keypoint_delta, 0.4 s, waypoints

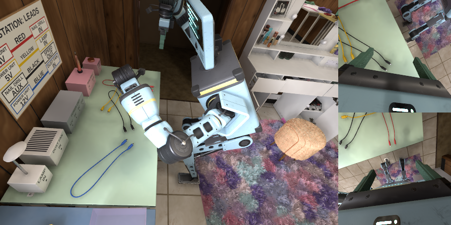R 21 403 904, 0 100 0, 7 0 100, 110. L -55 566 592, 26 91 34, 78 1 -63, 110. Base. Camera 729, 10 72 69, 99 -14 0

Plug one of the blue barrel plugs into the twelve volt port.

R500500500 L501499500 B553561526
